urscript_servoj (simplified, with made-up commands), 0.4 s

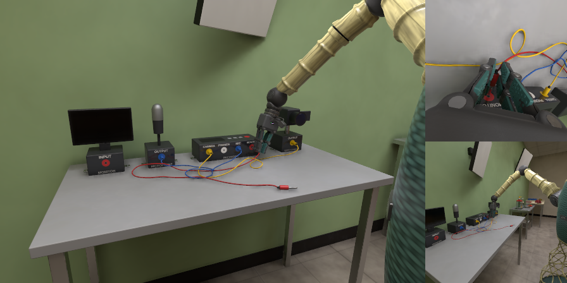R joints 149 42 -11 101 -13 -38 10, 682 -531 57, 15 30 -94, 51 79 33, 13. Torso joints 546. Base. Camera 209 443 372, 58 -77 -26, -80 -60 0
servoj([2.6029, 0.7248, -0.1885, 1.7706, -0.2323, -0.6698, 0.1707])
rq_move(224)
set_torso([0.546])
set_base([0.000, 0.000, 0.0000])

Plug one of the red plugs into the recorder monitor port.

servoj([2.5862, 0.7275, -0.1765, 1.7416, -0.2287, -0.6852, 0.1661])
rq_move(255)
set_base([0.000, 0.000, 0.0004])
